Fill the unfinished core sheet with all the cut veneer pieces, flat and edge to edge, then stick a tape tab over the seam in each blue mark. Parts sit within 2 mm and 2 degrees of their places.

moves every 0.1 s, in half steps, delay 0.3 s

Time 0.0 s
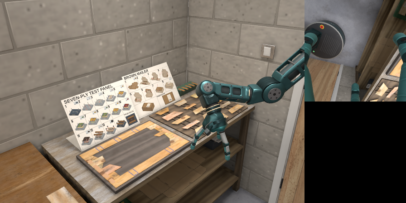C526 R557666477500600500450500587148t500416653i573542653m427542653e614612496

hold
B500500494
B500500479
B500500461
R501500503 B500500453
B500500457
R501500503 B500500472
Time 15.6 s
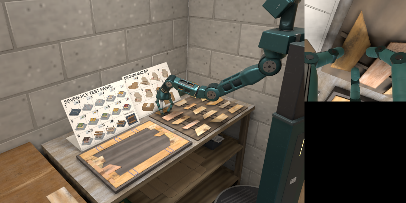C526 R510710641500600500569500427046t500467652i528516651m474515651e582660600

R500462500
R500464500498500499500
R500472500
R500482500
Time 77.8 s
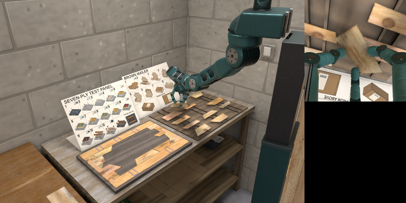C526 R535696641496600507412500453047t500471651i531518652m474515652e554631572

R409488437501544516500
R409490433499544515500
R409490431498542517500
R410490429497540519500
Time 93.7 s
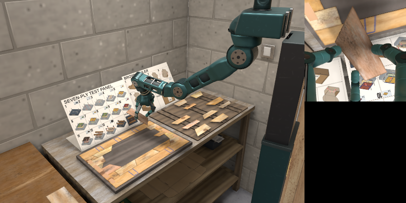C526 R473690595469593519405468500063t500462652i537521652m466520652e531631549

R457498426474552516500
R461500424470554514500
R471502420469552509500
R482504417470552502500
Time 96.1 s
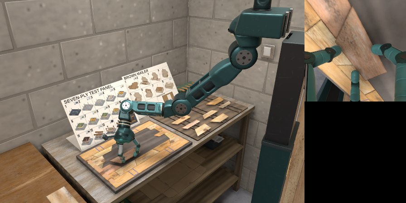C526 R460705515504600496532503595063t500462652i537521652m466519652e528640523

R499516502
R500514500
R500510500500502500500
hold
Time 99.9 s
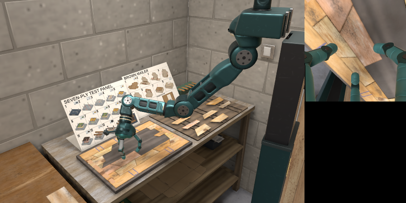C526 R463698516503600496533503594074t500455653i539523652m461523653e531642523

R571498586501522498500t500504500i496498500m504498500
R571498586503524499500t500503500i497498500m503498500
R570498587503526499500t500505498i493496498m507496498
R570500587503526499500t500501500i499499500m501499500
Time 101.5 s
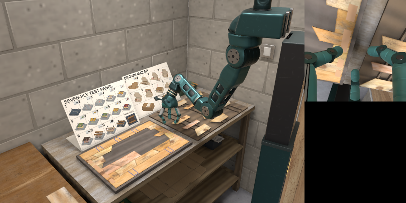C526 R522697591500600499590500544054t500464652i531518652m469518652e569656544

R559502573502522501500
R544502554502514501500
R529502535501508498500
R513502518501504498500
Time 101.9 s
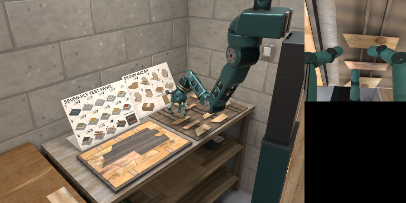C526 R536697609500600500596500527054t500464652i531518652m469518652e574653553

hold
hold
hold
R496508503
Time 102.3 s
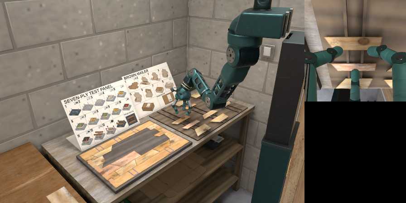C526 R539697614500600500597500523054t500464652i531518652m469518652e575652556

R492518507
R488530510
R487536511
R491538509
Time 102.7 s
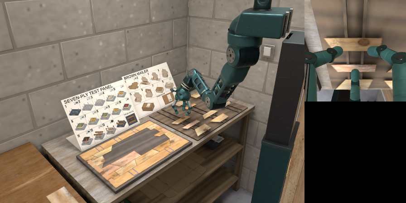C526 R539699614500600500597500523054t500464652i531518652m469518652e575652556

R495536504
R497530501
R498520499
R500510500
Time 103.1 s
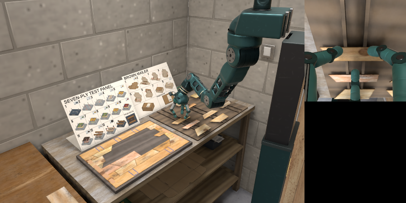C526 R537706616501600500597499523054t500464652i531518652m469518652e574651557

hold
hold
Rt500502500i498499500m502499500
Rt500508500i493496500m507496500
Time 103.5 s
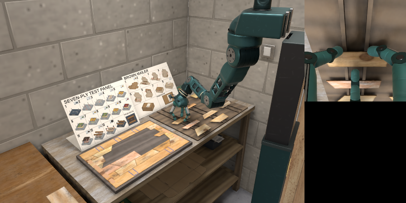C526 R537710616501600500597500523054t500464652i531518652m469518652e573651557

Rt500511500i490494500m510494500
Rt500511500i490494500m510494500
Rt500501500i498499500m501499500
Rt500501499i497498498m505497498
hold
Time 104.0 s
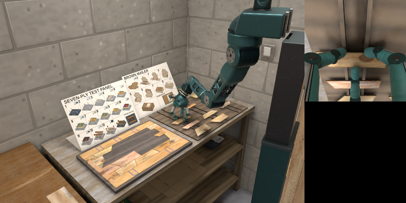C526 R537710616500600500597500523039t500473653i524514653m474515653e574651557

Rm505497498
hold
R500496500
R500488500
R500476500
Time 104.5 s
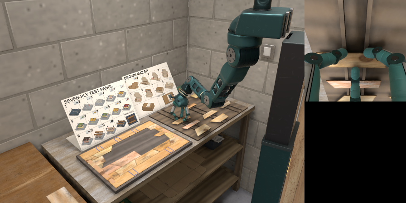C526 R537710616500600500597500523039t500474652i524514652m474515653e574651557

R500466500
R500462500
R500464500
R498472499
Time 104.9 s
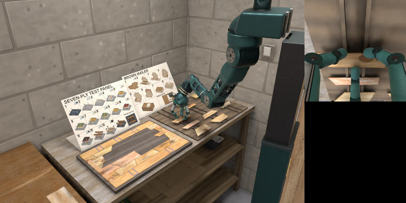C526 R537705616500600500597500523039t500474652i524514652m474515653e574651557

R498480499
R500490500
hold
hold
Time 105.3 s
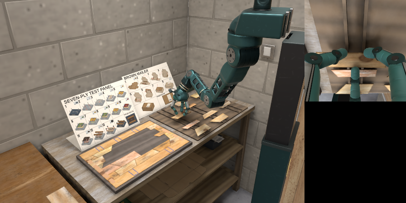C526 R536700616500600500597500523039t500474652i524514652m474515653e573650558

hold
R486496493
R471492483
R447492468502500501500
R426494455
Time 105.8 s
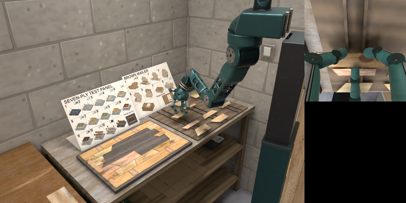C526 R536699616500600500597500523039t500474652i524514652m474515653e573650558

R413496446503498504500
R405496444
R402498441503498504500
R404498442
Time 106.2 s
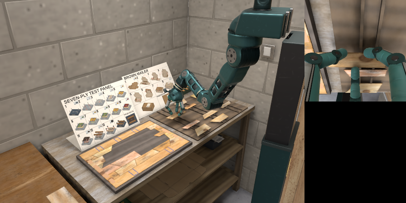C526 R524697608500600501597500523039t500474652i524514652m474515653e568652552

R406500443503496504500
R403502444
R403508444503498504500
R405512444
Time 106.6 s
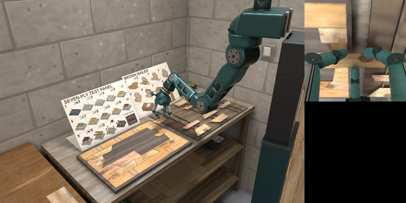C526 R502697596498600503597501525039t500474652i524514652m474515653e560652547

R412518448503500504500
R422524455
R448528471
R472528484501500503500
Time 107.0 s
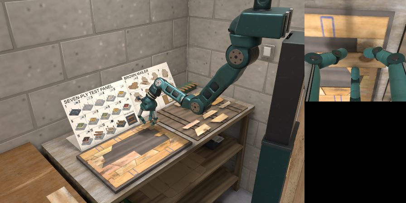C526 R482699584497600504596502526039t500474652i524514652m474515653e550650543

R491518495
hold
R502500501
hold
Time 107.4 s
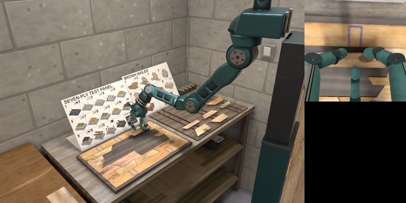C526 R472705578496600505596503526039t500474652i524514652m474515653e546648542

hold
R500506500
R500512500
R500514500
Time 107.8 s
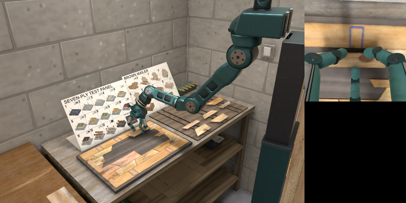C526 R472705578495600505596503526039t500474652i524514652m474515653e546648542

R500514500
R500512500
R500510500
hold
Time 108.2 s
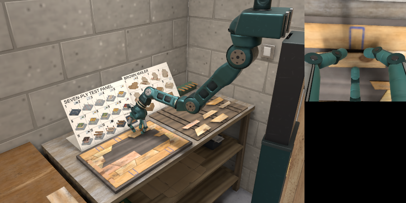C526 R472707578495600505596503526039t500474652i524514652m474515653e546648542

hold
Rt500499499i499500499m503498498
Rt500495500i503502500m499501499
Rt500492501i506503501m496502500
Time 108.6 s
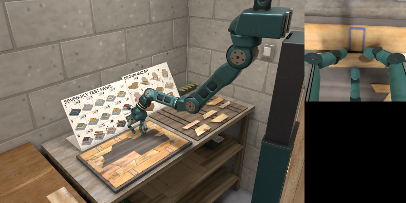C526 R472709578495600505596503526039t500474652i524514652m474515653e546648542

Rt500493501i506504501
hold
Ri502501500
hold
hold
